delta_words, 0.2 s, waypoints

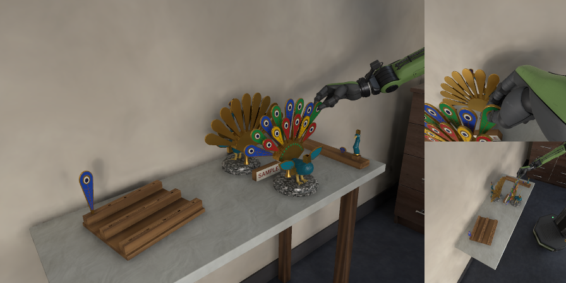R 329 316 1055, -76 46 -46, -54 -4 84, 0, tips 15 41 124, 24 55 125, 7 55 126, -10 37 60. Base. Camera 1317, -2 37 93, 100 6 0

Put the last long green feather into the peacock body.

R left 2 down 2 near 2 tipaway 0t501511496i499495498m500495498r500501500 B500500500
